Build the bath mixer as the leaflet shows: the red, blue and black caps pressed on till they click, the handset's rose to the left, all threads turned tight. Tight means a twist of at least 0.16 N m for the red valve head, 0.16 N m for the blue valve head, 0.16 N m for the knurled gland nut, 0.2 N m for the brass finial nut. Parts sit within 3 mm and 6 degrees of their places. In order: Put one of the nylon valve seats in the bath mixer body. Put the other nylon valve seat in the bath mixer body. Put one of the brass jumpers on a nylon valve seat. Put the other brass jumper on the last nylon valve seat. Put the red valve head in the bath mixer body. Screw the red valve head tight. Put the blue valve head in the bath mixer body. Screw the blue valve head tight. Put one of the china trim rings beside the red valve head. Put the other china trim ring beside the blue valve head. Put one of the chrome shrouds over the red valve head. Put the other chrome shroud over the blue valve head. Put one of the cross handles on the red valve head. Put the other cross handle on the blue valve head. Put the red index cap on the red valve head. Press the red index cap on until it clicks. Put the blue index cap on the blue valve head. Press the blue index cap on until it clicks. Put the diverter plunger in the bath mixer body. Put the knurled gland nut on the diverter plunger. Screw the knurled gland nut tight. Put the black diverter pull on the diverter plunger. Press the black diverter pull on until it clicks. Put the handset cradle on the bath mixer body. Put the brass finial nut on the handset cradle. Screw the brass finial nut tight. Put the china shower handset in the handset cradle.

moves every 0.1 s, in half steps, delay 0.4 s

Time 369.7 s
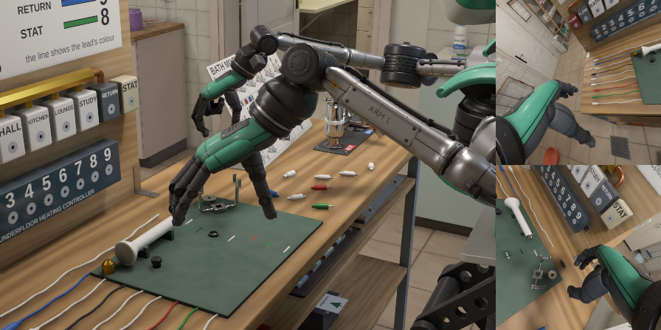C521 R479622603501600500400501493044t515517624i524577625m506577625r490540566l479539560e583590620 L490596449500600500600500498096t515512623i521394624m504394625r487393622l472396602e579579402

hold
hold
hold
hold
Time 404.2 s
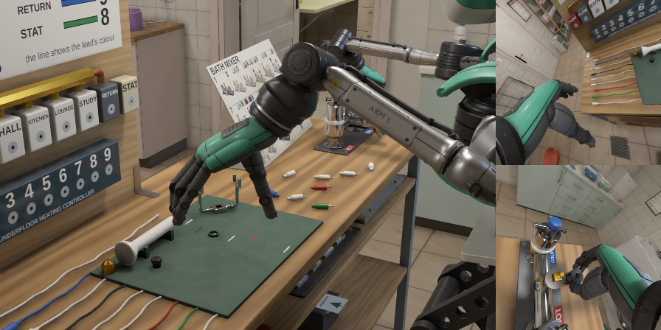C521 R583637710500600500591500542026t515526624i524567625m506568626r490542556l478542551e623590643 L490596449500600500600500498096t515512623i521394624m504394625r487393622l472396602e579579402

R502500501500434500500t500497500i500503500m500503500
R502500501499410502500t500496500i500504500m500504499r500499502l500499503e608484509
R503500499497402501500i500503500m500502500r500499506
R503500499497400501500r500499505l501497504
R500500500497398501500l501499504
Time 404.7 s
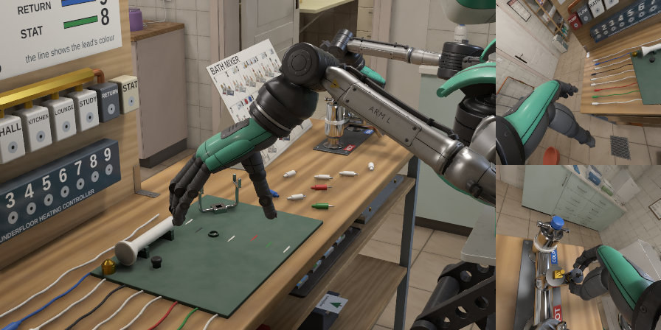C521 R582637710500600500583500556031t515524624i523570625m506571626r490541556l478542551e632591644 L490596449500600500600500498096t515512623i521394624m504394625r487393622l472396602e579579402

R500500500499398502500r500500502l500499504
R500498500499400502500r500500502
R502496501501424503500r500500502l500500502
R501496503501462503500r500500502
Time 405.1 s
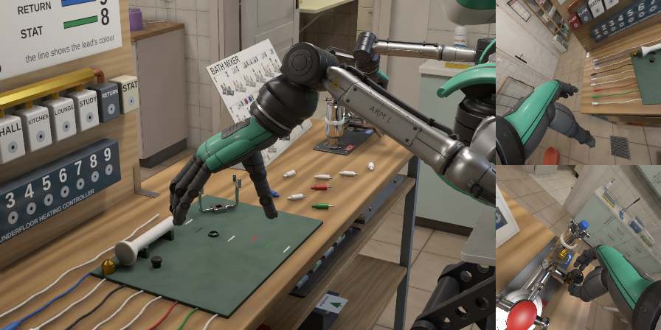C521 R583637710501600499514501599037t515521624i523573625m506574626r490540562l479539556e653586643 L490596449500600500600500498096t515512623i521394624m504394625r487393622l472396602e579579402

Rr500500502
hold
hold
R503500499t500505500i500495500m500494500
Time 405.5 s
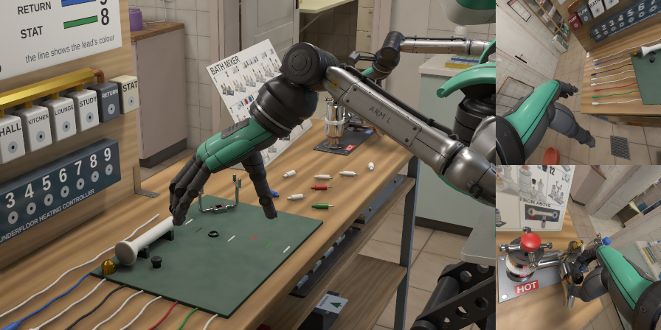C521 R583637710501600500463500593037t515521624i523573625m506573626r490540564l478539559e663582641 L490596449500600500600500498096t515512623i521394624m504394625r487393622l472396602e579579402

hold
Rt500505500i500495500m500494499
R500500500499502502500t500501500i500499500m500499499
R500500500499504502500t500506498i500498499m500497498r500500499
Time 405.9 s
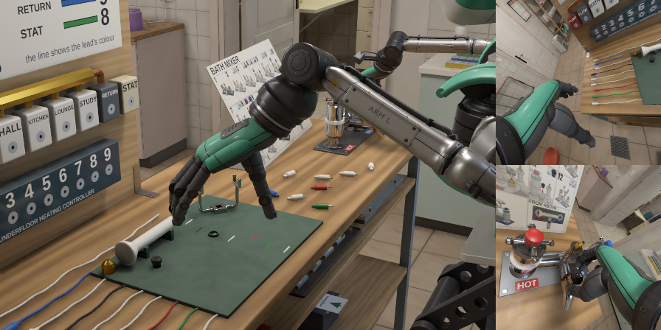C521 R583637710500600500461500592037t515521624i523573625m506573626r490540566l478539559e663582640 L490596449500600500600500498096t515512623i521394624m504394625r487393622l472396602e579579402

R500500500500512500500t501512497i500495499m500495498r500500497l501500497
R500500500500546500500t501514496i499494498m500494498
R500500500500580500500m500494498r500500497
R497498501500598500500t502513497i499493498m500494498r500500497l501501498
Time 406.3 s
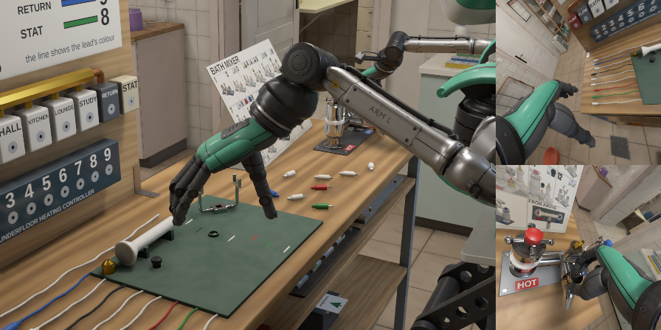C521 R583637710499600500462500593029t515524625i523568625m506568625r490540566l478539559e663582640 L490596449500600500600500498096t515512623i521394624m504394625r487393622l472396602e579579402

R497498501501602498500l501501498e416526516
R497498501501602498500t503513498i499494499r500500497l500500498
R499498502501600498500t504513497l500500498
R500498500501600498500r500501497l500500498
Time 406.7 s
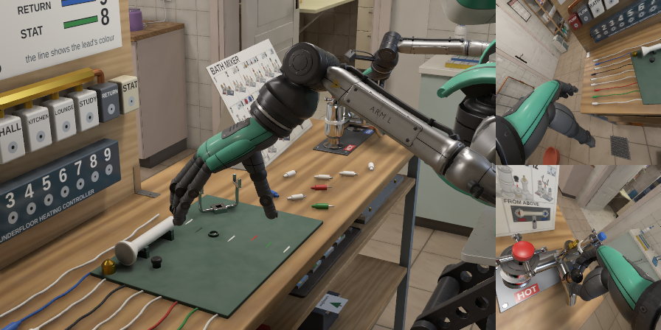C521 R583637710499600499512501599026t514526624i523567625m506567625r490540561l479539556e655586643 L490596449500600500600500498096t515512623i521394624m504394625r487393622l472396602e579579402

R498498499499594497500
R498498499499560497500t505514497l500501498
R498498499501524498500
Rt505513497r499501499
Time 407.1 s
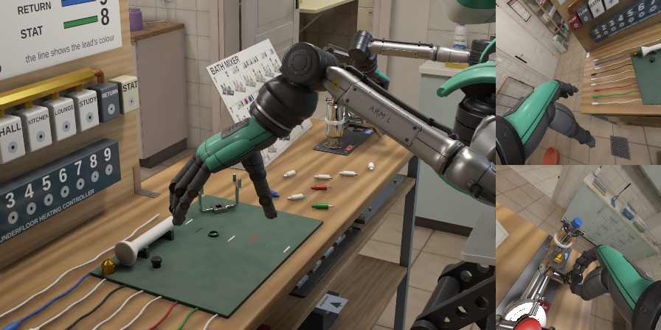C521 R583637710498600500576501565026t513526624i523567625m506566625r491540558l479540553e634590644 L490596449500600500600500498096t515512623i521394624m504394625r487393622l472396602e579579402

hold
Rt503509498i499495499m500495499l500501500
R499500502500498500500t501503500i500498500m500498500r501500500
Rt500499500i500501500m500501500l500499500
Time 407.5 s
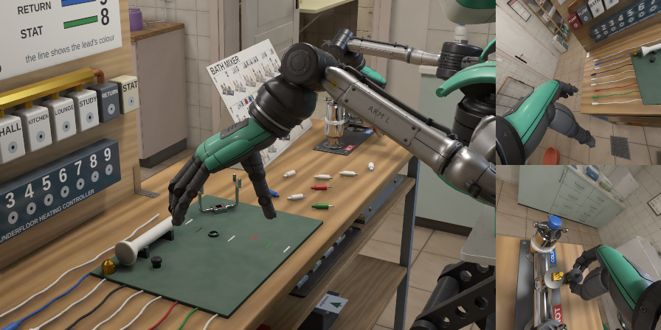C521 R583637710499600499591501542025t514527624i523567625m506567625r491541557l479541551e624591643 L490596449500600500600500498096t515512623i521394624m504394625r487393622l472396602e579579402

R499500502500496500500t500499500i500501500l500499500
R499500502500486500500t500499500i500502500m500502500
R499500502500452500500t500498500i500502500m500502500e561494509
R500500500500420500500t500496500i500503500m500503500
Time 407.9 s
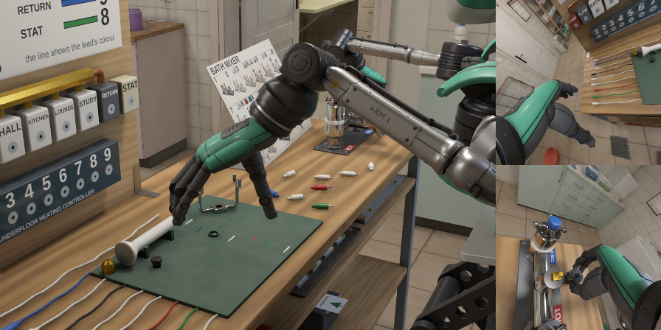C521 R583637710499600500590501543028t514525624i523568626m506568625r491541557l478541551e624591643 L490596449500600500600500498096t515512623i521394624m504394625r487393622l472396602e579579402

R503502499499404502500t500497500
R503500499499400502500r499499502l501500502
R503498499499398502500m500501500r499499504l501499503
R501500498499398502500t501499500l501499506
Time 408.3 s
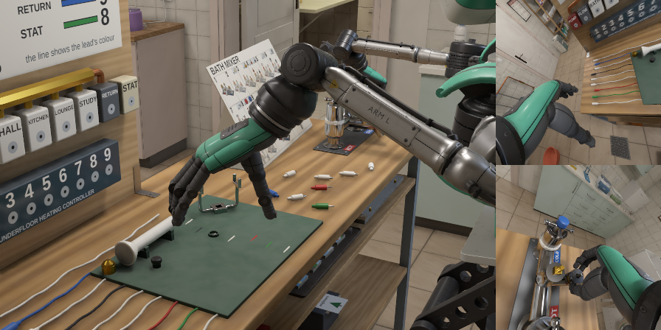C521 R583637710500600500565500576034t514522624i523572626m506571625r491541557l478541551e635590644 L490596449500600500600500498096t515512623i521394624m504394625r487393622l472396602e579579402

R501500498499400502500r500500506l500499505
R500498500499408502500
R501498503501442503500r500500504l500500502
R501498503501478503500l500500502
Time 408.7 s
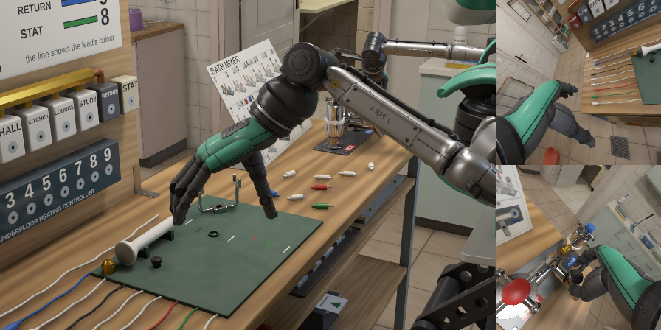C521 R583637710500600500505500600036t514521624i523572626m506572625r490540560l479540555e656585642 L490596449500600500600500498096t515512623i521394624m504394625r487393622l472396602e579579402

hold
hold
Rt500503500i500496500m500497500
Rt500505500i500494500m500495500
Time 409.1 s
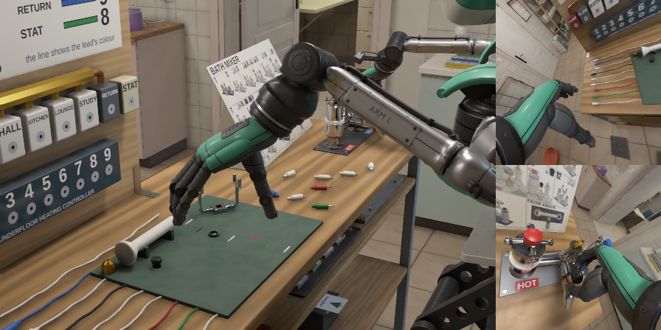C521 R583637710500600500461500592037t515521624i523572626m506573625r490540565l479539559e663582640 L490596449500600500600500498096t515512623i521394624m504394625r487393622l472396602e579579402

R500500500500502500500t500505500i500494500m500495500
Rt500499500i500496500m500495500
R498498499501504498500t500504499i500498499m500499499
R500498500499514497500t501510498i500496499m500498499r500500498l501500498
